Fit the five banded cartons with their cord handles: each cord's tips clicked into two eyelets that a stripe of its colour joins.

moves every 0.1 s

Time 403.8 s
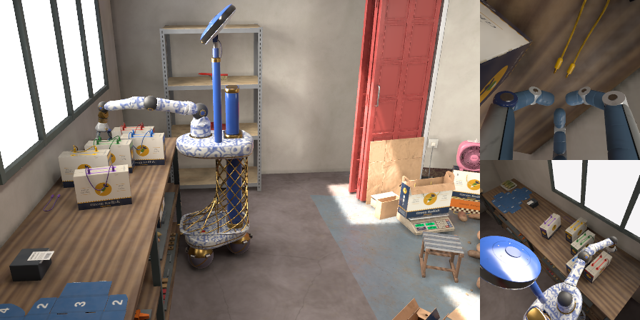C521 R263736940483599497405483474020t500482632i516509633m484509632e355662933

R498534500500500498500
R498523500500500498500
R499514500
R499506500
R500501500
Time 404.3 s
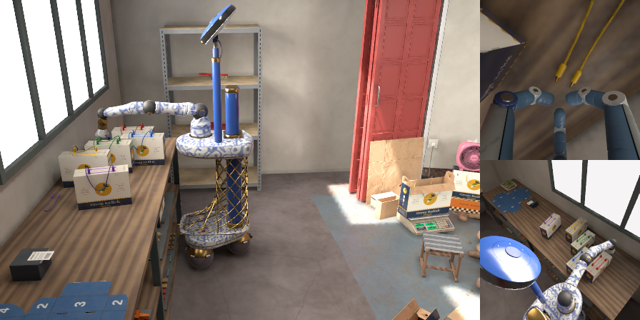C521 R263745940486599497404485474020t500482632i516509633m484509632e352670936

hold
hold
R497500497501499501500
R494501494501497503500
R490501490501495506500
R486500485501492508500
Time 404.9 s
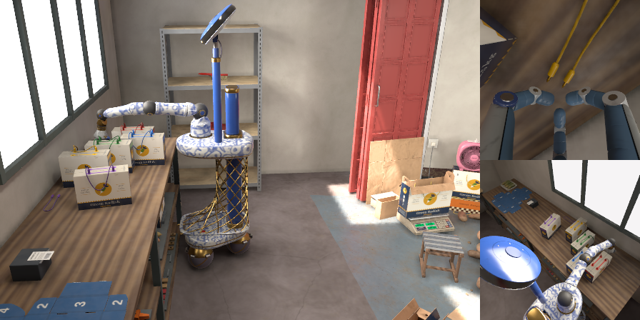C521 R259745937480598498407480468020t500482632i516509633m484509632e352671935

R484500480502488509500
R483500477502483509500
R487500476503478509500
R491499478503475508500
R495497478503473507500
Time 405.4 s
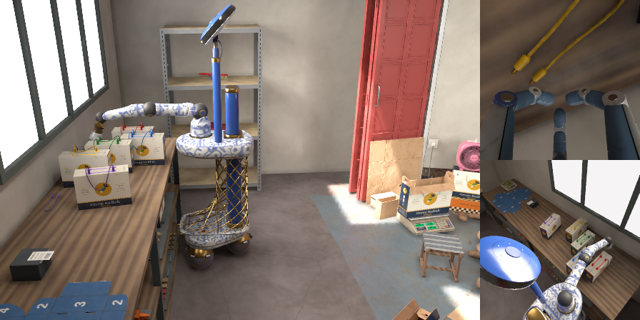C521 R251745924467594492430470435020t500482632i516509633m484509632e352673932

R497497479503471507500e503497493
R498497480504470507500
R499497479505470507500
R499497480505471508500
R499497480505471509500
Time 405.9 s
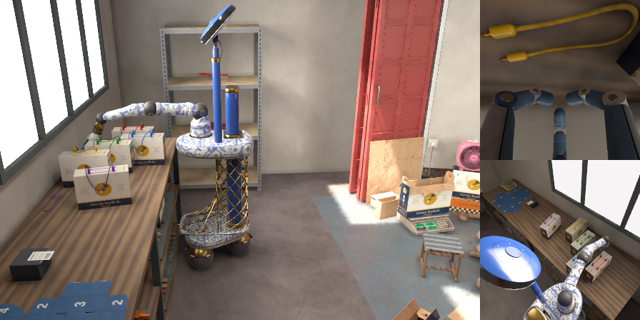C521 R250743913462590480480471406020t500482632i516509633m484509632e354671930

R499497482505471509500
R500497486506472508500
R503498494509472507500
R506499501511472505500
R509501510513473502500
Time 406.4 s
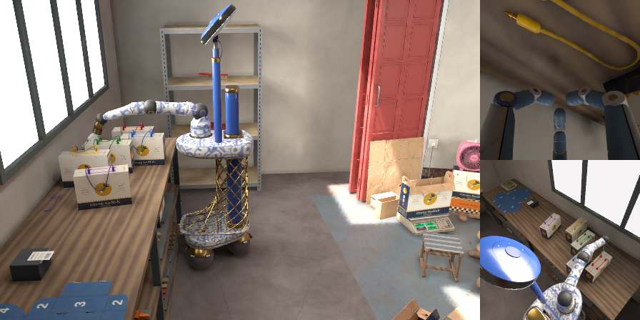C521 R252742909464590475535488407020t500482632i516509633m484509632e354668931

R510502518514473500500
R512502523514473499500
R512502525514475497500e499501506
R511502522512479497500e498503503
R509503517509483497500
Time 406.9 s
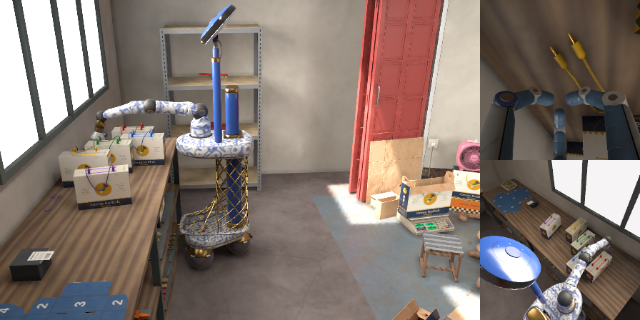C521 R258744921477596484572506431020t500482632i516509633m484509632e353668934

R506501512506488498500
R504500508504492498500
hold
hold
hold
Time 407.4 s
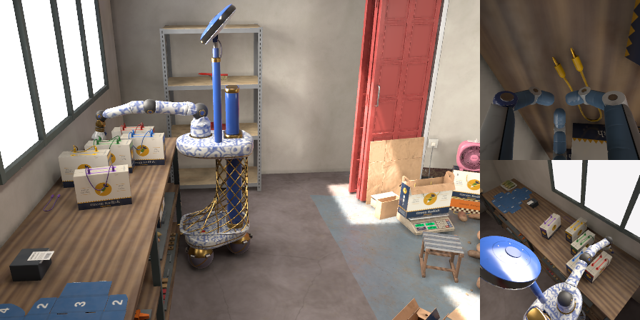C521 R260744923480597487579508439020t500482632i516509633m484509632e352668935

R500505500
R500511500
R500518500
R500522501
R500521501
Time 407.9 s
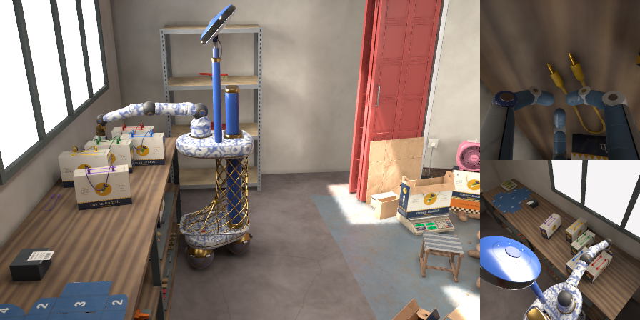C521 R260753924481597487579508439020t500482632i516509633m484509632e351672935

R500517500499500500500
R500510499
R500506500
hold
hold
hold
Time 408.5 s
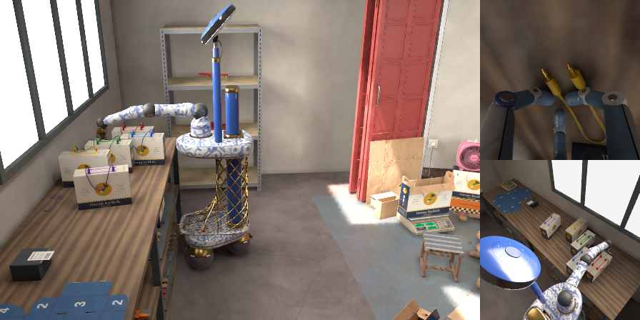C521 R260757923481597486579507439020t500482632i515508632m484509632e351675936

R500502501t500505500i496498500m504498500
hold
R500502501m504498500
Rt500504500i496498500m504498500
Rt500504500i497498500m504498500
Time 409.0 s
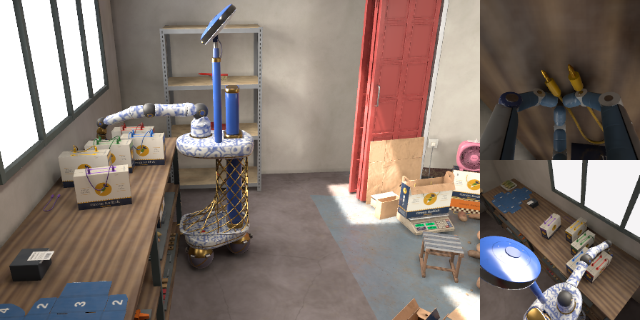C521 R260757924481597486579507439009t500488632i510506632m489506633e351675936

Rt500504500i497498501m504498500
R499502500t500504500i497498501m504498500
Rt500504500i497498501m504498500
Rt500505500i496497500m504498500
Rt500505500i496497500m505497500
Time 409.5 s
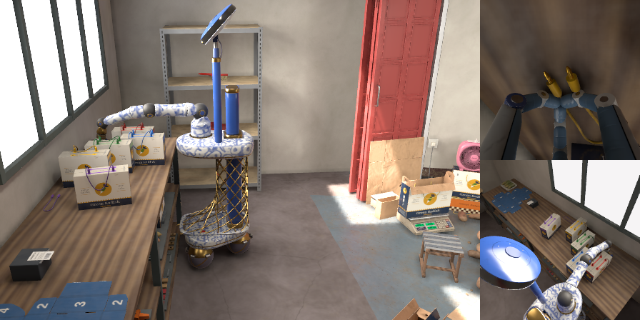C521 R260757924481597486579507439000t500493634i507505634m493504634e351675936

Rt500506499i495497499m505497499
Rt500501499i499499499m506496499
R499499500t500503497i497497497m503498497
R499495500t500506496i494495495m506496495
R500493500t500509494i491494493m508495493
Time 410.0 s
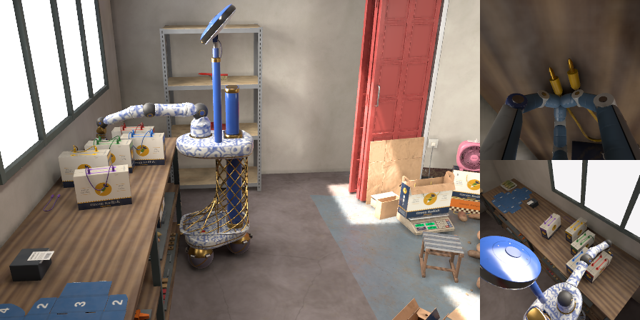C521 R260756924481597486579507439000t500493634i507504634m494503634e351675936

R500491500i491494493m509495493
R500486500t500509494i490494493m510494492
R500481501
R501479500
R500480500t500507495i492495494m508495494
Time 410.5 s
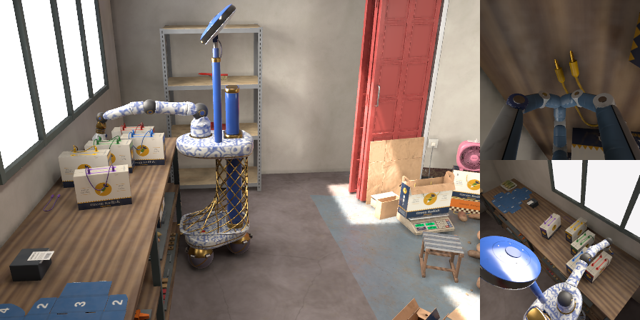C521 R260747924480597486579507439000t500494634i507504634m494503634e352669936

R500484500
R500490501t500504497i496497497m505498497
R500495500t500503497m504498497
hold
Ri495497497
Ri495497496m505498496
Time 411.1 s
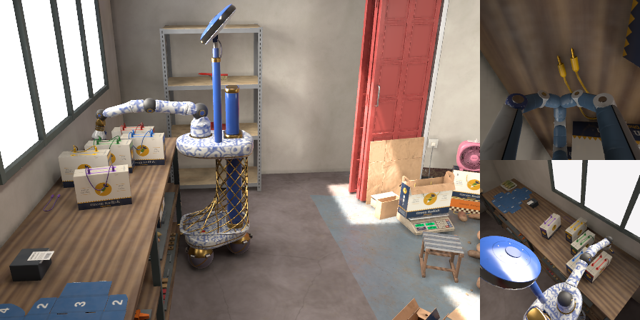C521 R260743924480597486579507439000t500493634i507504634m494503634e352667936

R501500500500499500500m504499497
R502501499500498500500t500500497i498499497m501501497
R504501498500497499500t500492498i504502498m494505498
R507502495501494498500t500488499i508504499m490507499
R510504493501491497500i508505500
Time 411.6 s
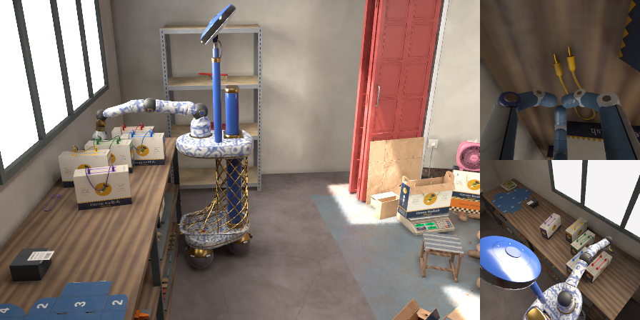C521 R262744922483598486583506445013t500484633i511507632m488508632e352667936

R513506491500489496500e501504495
R514506490500488496500
R514505491500488496500m499500500
R512504493500490497500
R508503495500493498500t500501500m500499500
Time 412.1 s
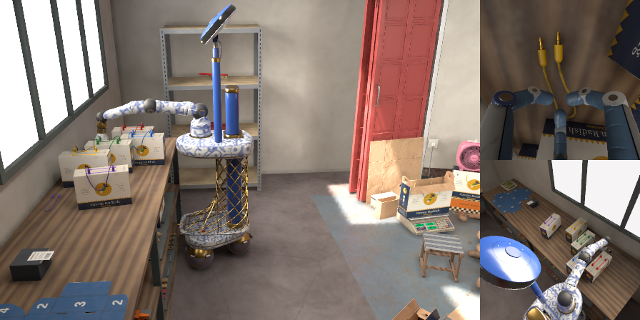C521 R269747918493598484593501463022t500481633i515509633m484510632e353667933

R505502496500495498500
Rm501499500
hold
hold
R500504500
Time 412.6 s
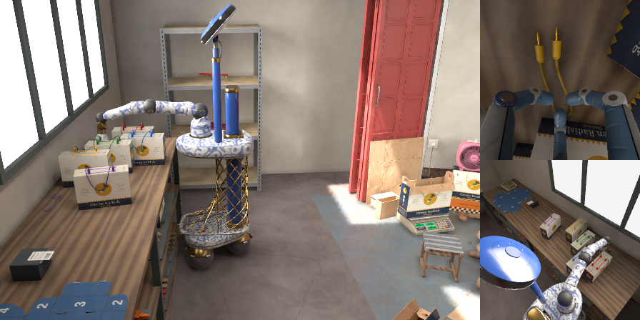C521 R270748917495598483594499466020t500482633i515509633m485509632e353668933

R500509500
R500513500499501500500
R500516500
R500516500
R499513500
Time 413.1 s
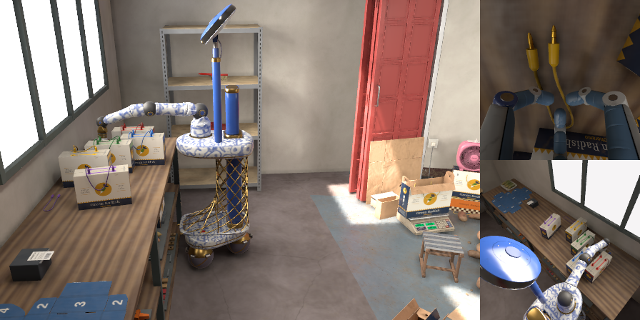C521 R270755917495598483594499465020t500482633i515509633m485509632e352672934

R500508500
R500504500
R500502500
hold
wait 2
R500500500
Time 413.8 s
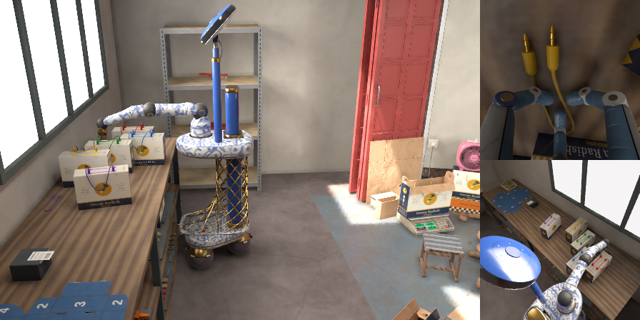C521 R270757917495598483594499465020t500482633i515509633m485509632e352674934

R500502500
hold
hold
Rt500503500i498498500m502498500
Rt500505500i496497500m504497500
Rt500505500
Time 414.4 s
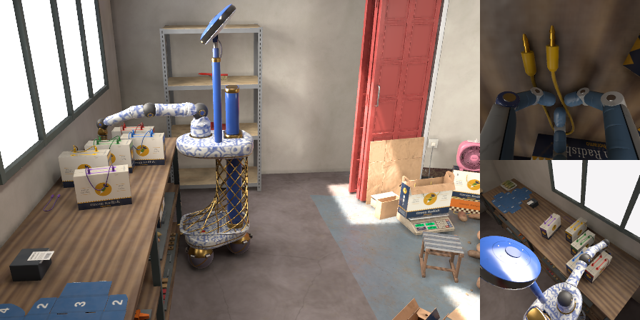C521 R270758917495598483594499465014t500485633i513508632m487507633e352674934

Rt500505500i496498501m504498500
Rt500504500i496498501m504498500
Rt500505500i496498500m504498500
Rt500505500i496497500m504498500
Rt500505500i496497500m504498500
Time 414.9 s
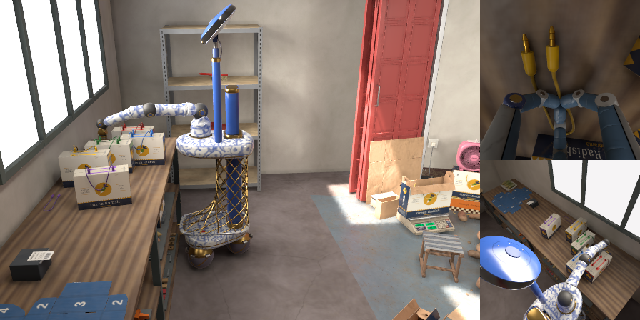C521 R270758917495598483594499465002t500492633i508505633m492505633e352674934

Rt500505500i496497500m504497500
Rt500506499i495497499m505497499
Rt500501499i499499499m506497499
Rt500503498i498498498m502499498
R501502500t500505496i495496496m505497496
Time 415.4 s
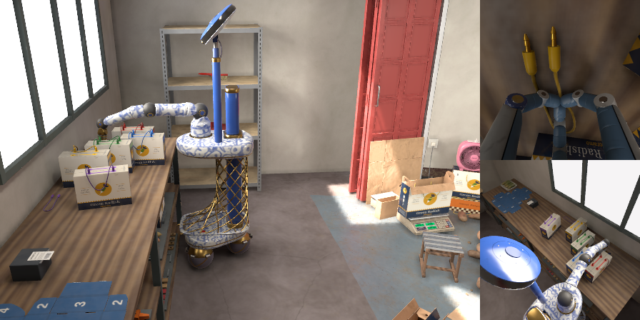C521 R270758917495598483594499465000t500492635i507505634m493503634e352674934

Rt500508495i491494494m508496494
Rt500509494i490493492m510495492
hold
hold
R500502500
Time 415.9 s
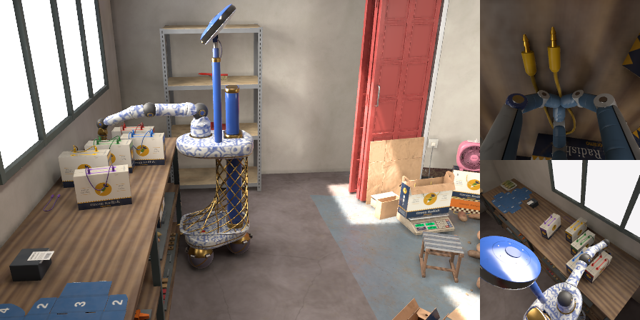C521 R270758917495598483594499465000t500493634i507505634m493502634e352674934

hold
hold
R500503500
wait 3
R501502500
R501499500
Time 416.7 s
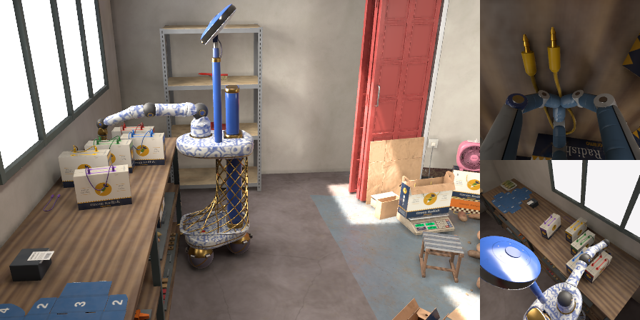C521 R270758917495598483594499465000t500493634i507505634m493502634e352674934

R500495500m509496493
R500494500
R500495500t500507495i492494494m507497495
R500496500t500505497i494495496m505498497
R500496500
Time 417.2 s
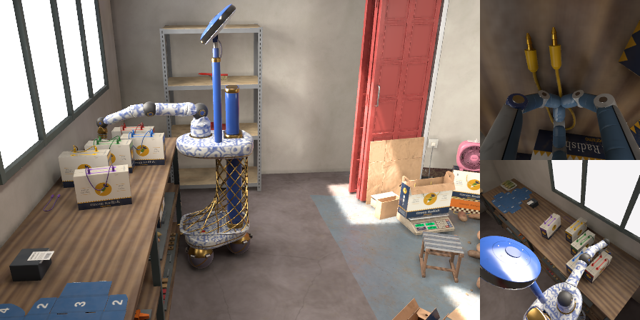C521 R270755917495598483594499465000t500493634i507506634m493502634e352672934

Rt500505496
hold
hold
hold
R502500499
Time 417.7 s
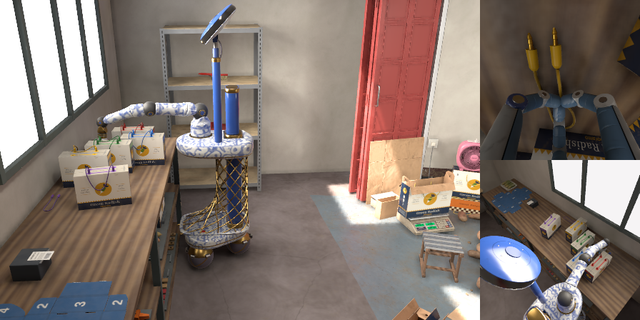C521 R270755917495598483594499465000t500493635i507506635m493502634e352672934

R503500496
R506500492
R508500490
R511500487
R512502485
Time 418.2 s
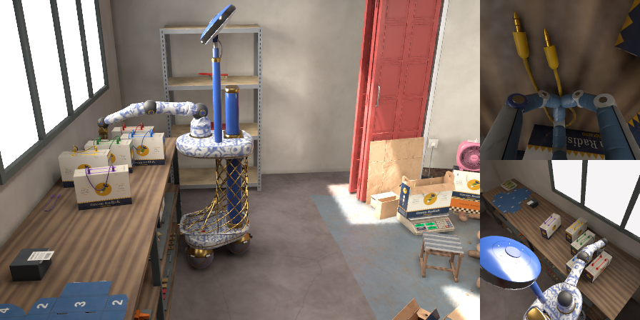C521 R274755912495598482594499465000t500493635i507506635m493502634e354668929

R510503486
R508504490
R506504493
R504503496e503502493
Re502503495
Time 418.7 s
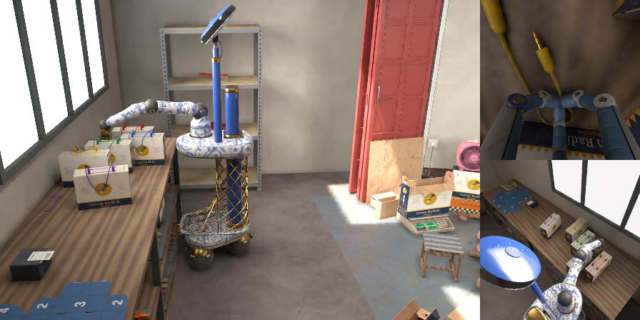C521 R278757907495598483594499465000t500493635i507506635m493502634e357667925

hold
hold
hold
R500500500
hold
Rt500501497i498497496m502500497
